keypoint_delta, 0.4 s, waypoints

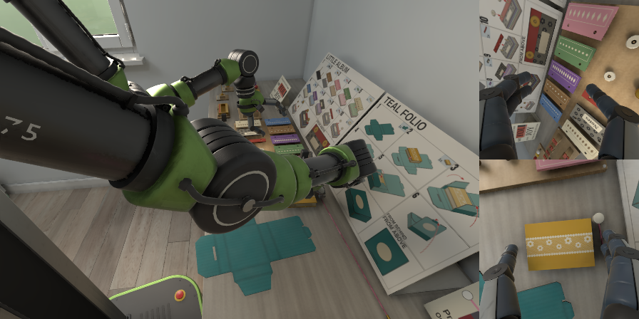R 155 518 469, -1 90 44, 100 0 3, 126, tips 0 -75 146, 12 74 147, -12 74 147. L 103 429 730, 66 74 11, -69 66 -29, 85, tips 0 51 145, 12 -50 147, -12 -50 147. Base. Camera 1346, -2 63 77, 100 3 0

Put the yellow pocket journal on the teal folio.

R500503500500500501500499500t500504500i500496500m500496500 L500500500496503498502497501t500500500i500500500m500500500 B500500500
